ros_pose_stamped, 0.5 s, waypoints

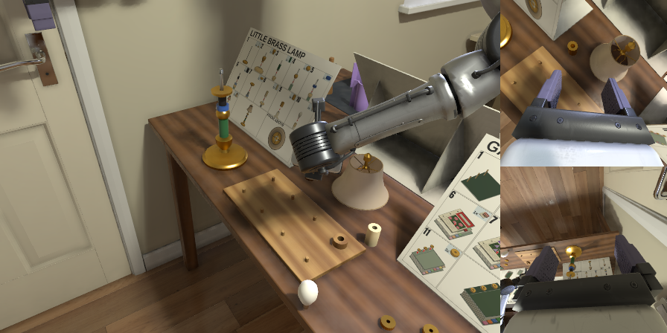R 634 -225 408, 0 0 -100, 0 -100 0, 94. L 212 233 150, -58 -47 -67, -63 78 0, 67. Base. Camera 688 705 615, -43 -68 -59, -85 53 0
right_pose: {position: {x: 0.6335, y: -0.2251, z: 0.4079}, orientation: {x: 1.000, y: 0.000, z: 0.000, w: 0.000}}
right_gripper: {position: 0.0940}
left_pose: {position: {x: 0.2117, y: 0.2329, z: 0.1497}, orientation: {x: 0.305, y: -0.861, z: 0.136, w: 0.384}}
left_gripper: {position: 0.0674}
base: {forward: 0.0000, left: 0.0000, turn_left: 0.000}

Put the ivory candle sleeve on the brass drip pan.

left_pose: {position: {x: 0.1647, y: 0.3744, z: 0.0856}, orientation: {x: 0.159, y: -0.900, z: 0.069, w: 0.400}}
